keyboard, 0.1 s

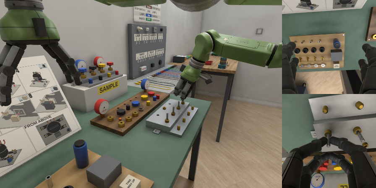R 182 271 703, -28 94 20, -59 0 -81, 1, tips 18 -9 146, 18 8 146, -18 5 146, -18 -5 145. L -214 110 340, 0 100 0, 59 0 81, 126, tips 18 74 147, 18 -74 147, -18 -74 147, -18 74 147. Base. Camera 323, 0 35 94, 100 0 0

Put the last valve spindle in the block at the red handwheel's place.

R> f1 x1
